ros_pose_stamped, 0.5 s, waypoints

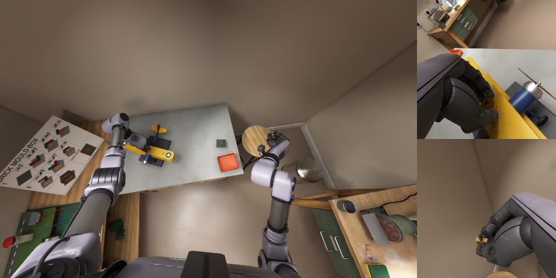R 484 -262 411, 83 7 -55, 22 -95 20, 1, tips 15 37 124, 21 52 125, 5 53 125, -11 45 120, -28 49 110. L 439 421 161, 1 0 -100, 39 92 0, 17, tips 15 -31 124, 22 -62 125, 5 -64 125, -12 -42 56, -28 -40 51. Base. Camera 216 5 984, 36 3 -93, 8 -100 0
right_pose: {position: {x: 0.4835, y: -0.2617, z: 0.4112}, orientation: {x: 0.869, y: 0.147, z: 0.470, w: 0.037}}
right_gripper: {position: 0.0006}
right_thumb: {thumb_x: 0.0152, thumb_y: 0.0370, thumb_z: 0.1240}
right_index: {index_x: 0.0208, index_y: 0.0519, index_z: 0.1251}
right_middle: {middle_x: 0.0050, middle_y: 0.0532, middle_z: 0.1251}
right_ring: {ring_x: -0.0106, ring_y: 0.0445, ring_z: 0.1202}
right_little: {little_x: -0.0284, little_y: 0.0489, little_z: 0.1096}
left_pose: {position: {x: 0.4387, y: 0.4207, z: 0.1606}, orientation: {x: 0.198, y: 0.980, z: 0.001, w: 0.006}}
left_gripper: {position: 0.0172}
left_thumb: {thumb_x: 0.0152, thumb_y: -0.0312, thumb_z: 0.1237}
left_index: {index_x: 0.0218, index_y: -0.0625, index_z: 0.1248}
left_middle: {middle_x: 0.0050, middle_y: -0.0643, middle_z: 0.1254}
left_ring: {ring_x: -0.0117, ring_y: -0.0425, ring_z: 0.0557}
left_little: {little_x: -0.0277, little_y: -0.0401, little_z: 0.0507}
base: {forward: 0.0000, left: 0.0000, turn_left: 0.000}

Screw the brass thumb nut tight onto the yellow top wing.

right_pose: {position: {x: 0.4835, y: -0.2617, z: 0.4113}, orientation: {x: 0.869, y: 0.147, z: 0.470, w: 0.037}}
right_gripper: {position: 0.0000}
right_thumb: {thumb_x: 0.0192, thumb_y: 0.0584, thumb_z: 0.1153}
right_index: {index_x: 0.0198, index_y: 0.0364, index_z: 0.1179}
right_middle: {middle_x: 0.0050, middle_y: 0.0464, middle_z: 0.1216}
right_ring: {ring_x: -0.0110, ring_y: 0.0443, ring_z: 0.1202}
right_little: {little_x: -0.0284, little_y: 0.0492, little_z: 0.1096}
left_pose: {position: {x: 0.4395, y: 0.4201, z: 0.1616}, orientation: {x: 0.251, y: 0.968, z: 0.000, w: 0.002}}
left_gripper: {position: 0.0030}
left_thumb: {thumb_x: 0.0145, thumb_y: -0.0390, thumb_z: 0.1217}
left_index: {index_x: 0.0218, index_y: -0.0583, index_z: 0.1242}
left_middle: {middle_x: 0.0050, middle_y: -0.0593, middle_z: 0.1235}
left_ring: {ring_x: -0.0117, ring_y: -0.0435, ring_z: 0.0557}
left_little: {little_x: -0.0273, little_y: -0.0393, little_z: 0.0514}
